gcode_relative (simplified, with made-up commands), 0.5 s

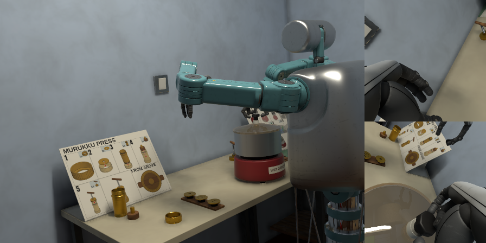R 425 -52 270, -1 -1 -100, 71 70 -1, 27, tips 15 17 106, 16 76 108, 6 43 70. L 579 217 327, 0 1 -100, -91 42 1, 34, tips 15 -22 125, 24 -72 125, 6 -71 126. Base. Camera -634 1283 528, 76 -64 -14, -65 -75 -10

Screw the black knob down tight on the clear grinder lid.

T1 G91 G1 X2.0 Y2.7 Z0.4 A0.1 B-0.2 C49.7 S27.0
T1 M100 (thumb) 1.3 1.1 0.3
T1 M100 (middle) 0.0 1.2 2.2
